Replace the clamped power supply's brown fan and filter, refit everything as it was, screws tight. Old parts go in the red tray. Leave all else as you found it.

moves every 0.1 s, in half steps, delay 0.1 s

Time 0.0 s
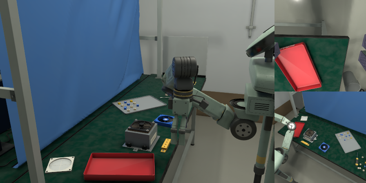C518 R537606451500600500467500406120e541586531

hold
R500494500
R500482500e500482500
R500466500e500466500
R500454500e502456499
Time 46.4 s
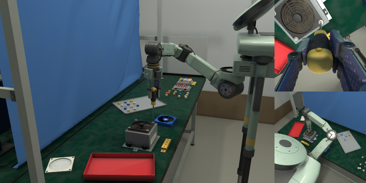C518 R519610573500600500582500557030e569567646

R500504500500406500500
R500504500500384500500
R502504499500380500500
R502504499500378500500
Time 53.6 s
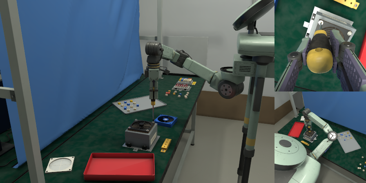C518 R519610573500600500521500402030e565577647

R497504499500386500500
R497504499500430500500
R498504501500472500500
R500504500500494500500
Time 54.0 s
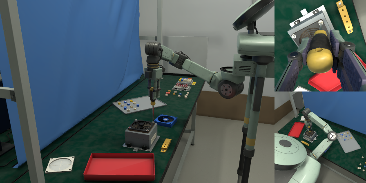C518 R519610573500600500568500427030e563579646

hold
R500502500
R498496501
R500492500500506500500
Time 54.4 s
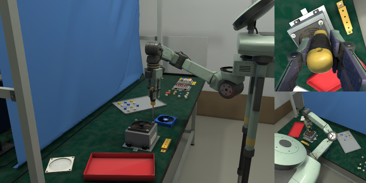C518 R519610573500600500569500427030e563579646

R500492500500548500500e513472500
R503496501500594500500
R503498501500618500500
R503498501500618500500
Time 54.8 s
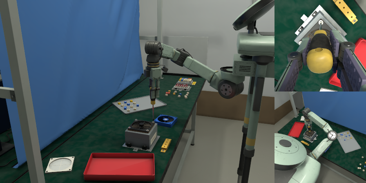C518 R519609573500600500518500402030e567572646

R500498500500618500500e520466497
R502498499500618500500e510482499
R502500499500618500500e501502502
R502500499500618500500e501502502
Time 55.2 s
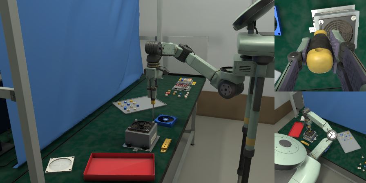C518 R520609573500600500436500423030e569568646

R502500499500620500500e500500500
R501498497500620500500e500500500
R501500497500620500500e500500500
R499500498500620500500e498504501
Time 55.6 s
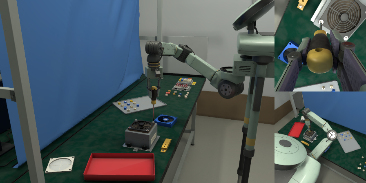C518 R520609573500600500400500502030e569568646

R499500498500620500500e498502501
R499500498500618500500e502496499
R499500498500620500500e499500498
R497500499500620500500e502496499
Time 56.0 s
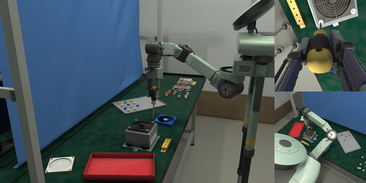C518 R520609573500600500439500579030e569568646

R497500499500618500500e499498498
R498498501500620500500e496506499
R498498501500618500500e500500500
R498500501500620500500e497502499
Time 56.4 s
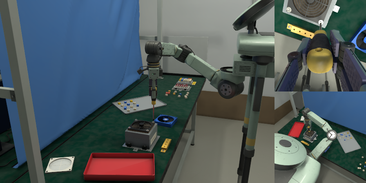C518 R519609573500600500521500598030e569568645

R500500500500622500500e502496499
R500500500500614500500e498504501
R498506501500572500500
R500512500500516500500
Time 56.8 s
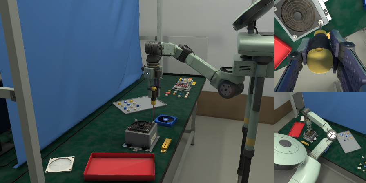C518 R519609573500600500582500557030e569568646

R500508500500456500500
R502504499500406500500
R502504499500382500500
R502504499500380500500
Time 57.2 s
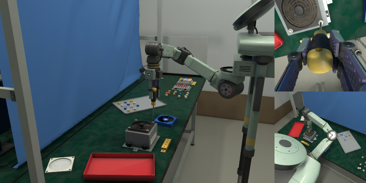C518 R519610573500600500541500591030e566574646

R500504500500378500500e487524500
R500504500500378500500e496510501
R503504501500380500500e503498501
R503504501500378500500e501502502
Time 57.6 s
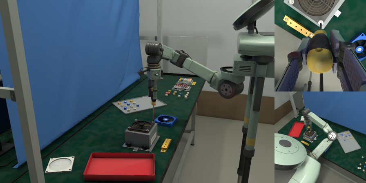C518 R520610573500600500455500589030e564576646

R501504502500378500500e501502502
R501504502502378499500e498504501
R501504502500380500500e503496501
R501504502500376500500e498506501
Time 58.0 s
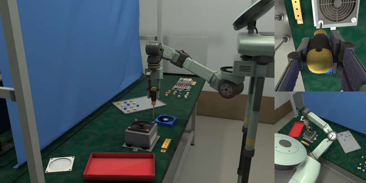C518 R520610573500600500402500521030e565576646

R499504503500378500500e500502500
R499504503502376499500e500500500
R499504503500380500500e503498501
R499504503500376500500e498504501
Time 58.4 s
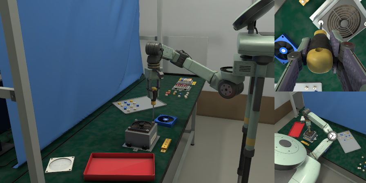C518 R520610573500600500422500437030e565577647

R498504501500380500500e500502500
R498504501500378500500e502496499
R498504501500378500500e500500500
R496504501500376500500e497500499
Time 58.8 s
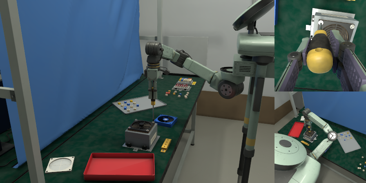C518 R520610573500600500499500400030e565577647

R497504499502378499500e495506497
R497502499500384500500
R498502501500426500500
hold
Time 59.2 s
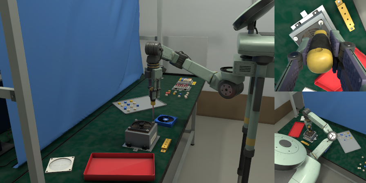C518 R519610573500600500568500426030e563580646

R500502500
hold
hold
R500498500
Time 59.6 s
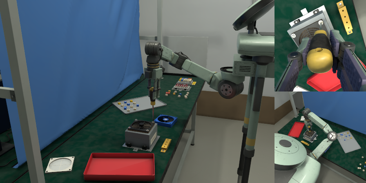C518 R519610573500600500569500427030e563580646

R500492500500504500500
R498486494500532500500
R496486487500566500500
R494492481500594500500e509454484
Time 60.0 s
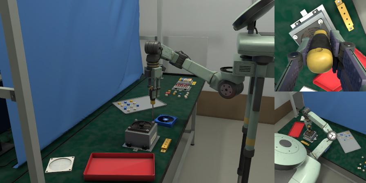C518 R519608572500600500549500413030e563576645

R492498477500608500500e513450483
R492500477500612500500
R492498477500616500500e498480482
R492498477500618500500e492490482
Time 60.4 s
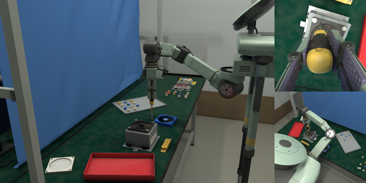C518 R517608567501600500470501405030e565568640

R491500478501618502500e488500483
R491500478501618502500e488502483
R492500477498618501500e488502483
R493500479498616501500e490498482
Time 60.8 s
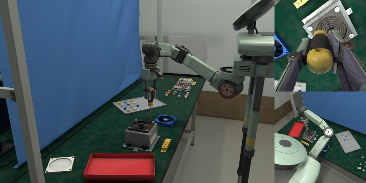C518 R515608562500600500408500461030e562568636

R492498477500618500500e489496480
R492498477500616500500e487502481
R492500477500618500500e489498480
R493500479500616500500e487504481
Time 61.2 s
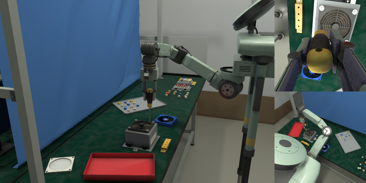C518 R513608558500600500411500545030e560567632

R492498477500618500500e491496480
R491500478500616500500e489502480
R492500477501618502500e493494479
R492500477501616502500e489502480
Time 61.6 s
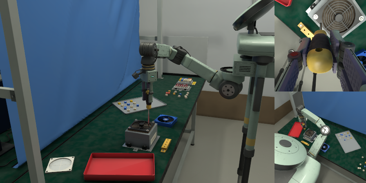C518 R512608553500600500477500597030e558567628

R492500477498614501500e490500482
R494506481498600501500e487510485
R494510487500578500500e490510489
R497508492500542500500
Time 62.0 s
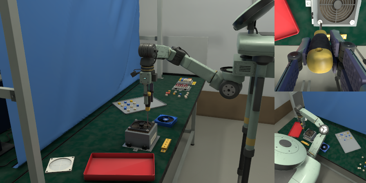C518 R510609549500600500547500588030e555569624

R499502498500516500500
hold
R500500500
hold
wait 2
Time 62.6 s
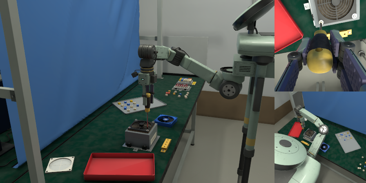C518 R510609548500600500553500585030e555568624

R501498497
hold
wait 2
R501504502
R499508503
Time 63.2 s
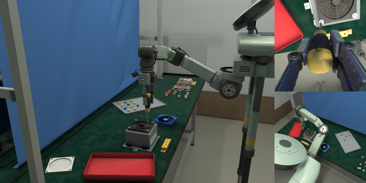C518 R510609548499600500553500585030e555568624

R499508503
R501508502499492498500
R502506499499454498500
R502504499499414498500
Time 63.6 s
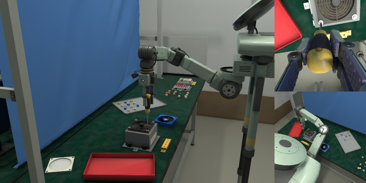C518 R510611548500600500541500591030e555570625

R502504499500394500500
R502504499500386500500
R502504499500384500500
R501504502501388497500
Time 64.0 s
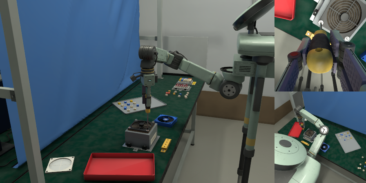C518 R511611548500600500463500593030e552576624

R501504502499388498500e496510501
R501504502500388500500
R501504502500388500500e496508501
R501504502500388500500e503494503
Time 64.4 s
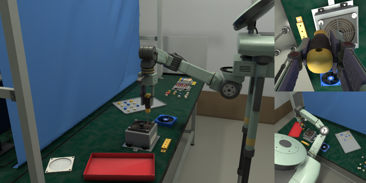C518 R511611549500600500407500536030e551578624

R499504503500388500500
R499504503500388500500e501502502
R498504501500386500500e501498502
R499504503500390500500
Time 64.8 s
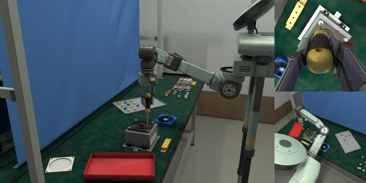C518 R511611549500600500410500456030e551577625

R498504501500388500500e501500502
R498504501500388500500
R498504501500386500500e497506499
R498504501500388500500e503494501
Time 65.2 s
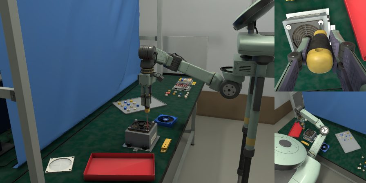C518 R511610549500600500472500404030e551578625

R497504499500390500500
R497504499500390500500e496512499
R497504499500388500500e502498499
R497504499500394500500
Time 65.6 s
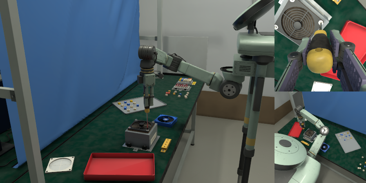C518 R510610549500600500551500414030e551578625

R499504498500434500500
hold
hold
hold
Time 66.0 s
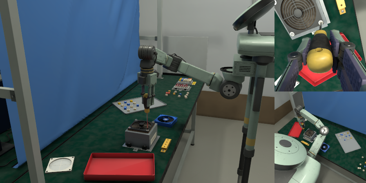C518 R510610549500600500574500432030e551578624

R498498501
R499492503497506499500
R501490502498548501500
R503494501501594502500
R502498499500616500500
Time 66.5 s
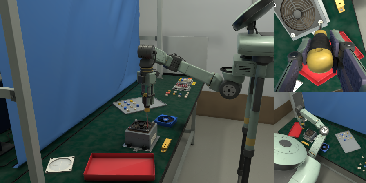C518 R510609549500600499555500417030e552576625

R502500499499618498500e518462503
R502500499500620500500
R502498499500622500500
R502498499500620500500e506490500
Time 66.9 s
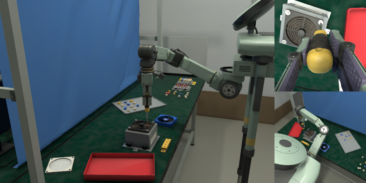C518 R511609549500600500470500405030e556568625

R502500499500618500500
R502500499500620500500e498504501
R502498499500620500500
R499500498500620500500e496506499
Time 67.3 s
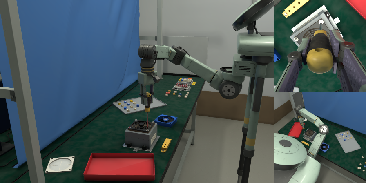C518 R511609549500600500407500462030e556567625

R499500498500620500500e499500498
R499500498500618500500e497506499
R497498499500618500500e501498497
R497500499500620500500e497504499
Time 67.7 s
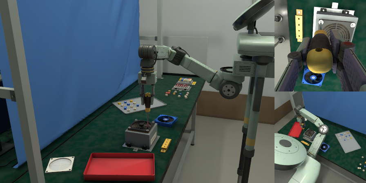C518 R511609549500600500412500547030e556568624

R499500498500622500500e499496498
R499500498500620500500e497504499
R498498501500618500500e499498496
R498500501500620500500e497504499
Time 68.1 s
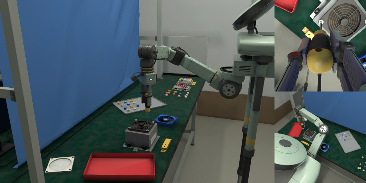C518 R511609548500600500482500598030e555568624

R498498501500618500500e502496499
R498500501500618500500e498504501
R499500503500614500500
R500508500500570500500e503496501
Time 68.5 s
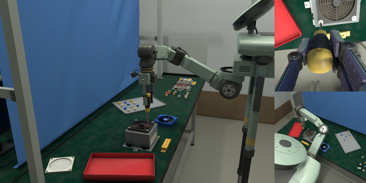C518 R510609549500600500565500576030e556568624

R500510500500518500500e498504501
R500508500500454500500e490520501
R500504500500406500500e485528501
R502504499500384500500
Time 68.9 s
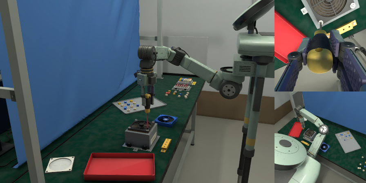C518 R510610549500600500563500578030e554570624

R502504499500378500500e489522499
R502504499500378500500
R502504499500376500500
R500504500500376500500
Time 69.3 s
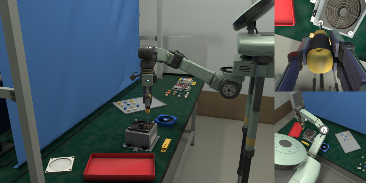C518 R511610548500600500480500598030e552575624

R501504502500378500500e494514500
R501504502500380500500e499504504
R501504502500378500500
R501504502500378500500e501500504
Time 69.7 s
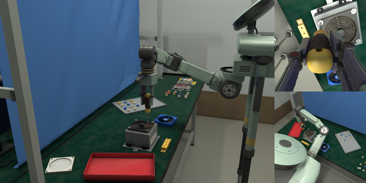C518 R511610549500600500411500547030e551578624

R499504503500376500500
R499504503500378500500e503496503
R499504503500378500500e503496503
R499504503500378500500
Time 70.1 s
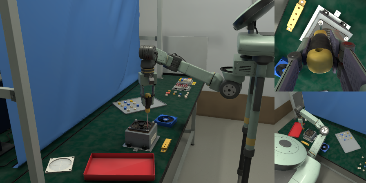C518 R511610549500600500408500460030e551577625

R498504501500378500500e501500502
R498504501500378500500
R498504501500378500500e501500502
R498504501500380500500e500500500
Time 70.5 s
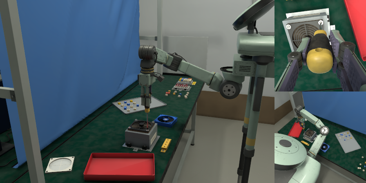C518 R511610549500600500474500403030e551578625

R498504501500380500500
R497504499500376500500e495510497
R497504499500386500500e502494499
R499504498500430500500
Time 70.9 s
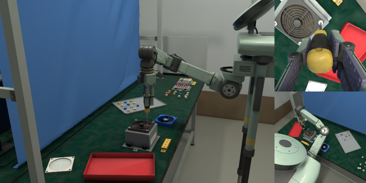C518 R510610549500600500558500418030e551578625

R500504500500472500500
hold
hold
R500498500
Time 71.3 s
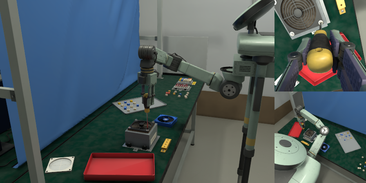C518 R510610549500600500574500432030e551578625

R500492500500508500500
R500490500500548500500
R500494500500592500500
R503498501500614500500
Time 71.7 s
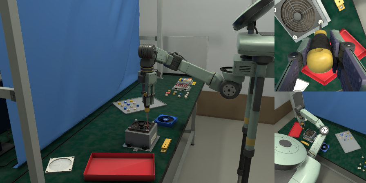C518 R510609549500600500546500411030e552575625

R503500501500620500500
R502500499500618500500
R502498499498618501500
R502498499498620501500e507486502
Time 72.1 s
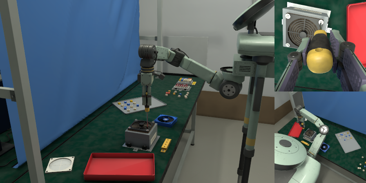C518 R511609549499600500461500408030e556568625

R502500499500622500500e502496499
R501500497499618498500e497502497
R501500497500618500500e499500496
R499498498500622500500e499502498
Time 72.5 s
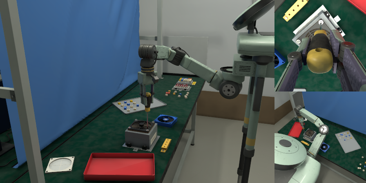C518 R511609549500600500404500472030e556568625

R499500498500620500500e501498497
R499500498500620500500e500500500
R499500498500622500500e500498500
R499498498500618500500e497502499
